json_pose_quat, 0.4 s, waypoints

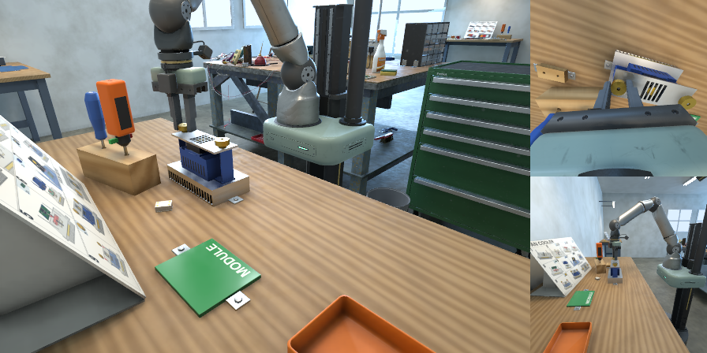R 530 107 122, 0 0 -100, -33 94 0, 27. Base. Camera 874 744 321, -61 -67 -42, -73 68 -2
{"arm": {"position": [0.530, 0.107, 0.122], "rotation": [0.000, -0.167, 0.986, -0.001], "gripper": 0.027}, "base": [0.000, 0.000, 0.000]}

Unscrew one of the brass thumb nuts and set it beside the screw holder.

{"arm": {"rotation": [0.000, -0.214, 0.977, -0.001], "gripper": 0.000}}
